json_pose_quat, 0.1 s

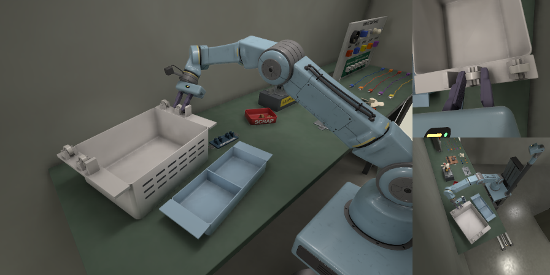R 696 225 1036, -18 67 -72, 97 25 -1, 26. Base. Camera 64 621 1387, 64 -54 -55, -64 -77 0
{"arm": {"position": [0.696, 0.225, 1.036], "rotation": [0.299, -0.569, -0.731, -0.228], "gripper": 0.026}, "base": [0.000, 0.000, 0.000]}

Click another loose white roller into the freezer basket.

{"arm": {"position": [0.696, 0.226, 1.041], "rotation": [0.297, -0.569, -0.731, -0.229], "gripper": 0.000}}
